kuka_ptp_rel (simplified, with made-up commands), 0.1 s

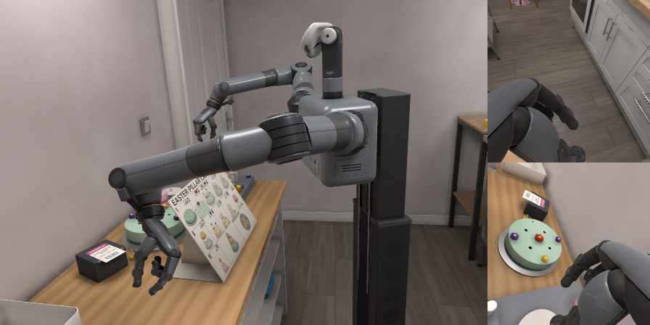R joints 75 127 -77 119 124 -49 -22, 459 -456 322, -1 0 -100, 90 43 -1, 22, tips 17 20 124, 26 73 125, 6 43 75, -13 40 67. L joints 87 69 -96 71 -100 96 16, 599 432 222, 47 43 -78, 88 -32 35, 11, tips 17 -27 124, 25 -65 125, 6 -44 75, -13 -40 66. Torso joints 731. Base. Camera 434 1122 671, -8 -95 -29, -99 10 -8

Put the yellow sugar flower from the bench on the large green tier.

R: PTP_REL {A1 0.00, A2 0.01, A3 -0.06, A4 -0.09, A5 0.09, A6 -0.02, A7 -0.14}
R: GRIP(22.8)
L: PTP_REL {A1 0.03, A2 -0.09, A3 0.01, A4 0.00, A5 0.01, A6 0.08, A7 0.08}
L: GRIP(11.2)
SET_base({forward 0.0, left 0.0, turn_left -1.66})
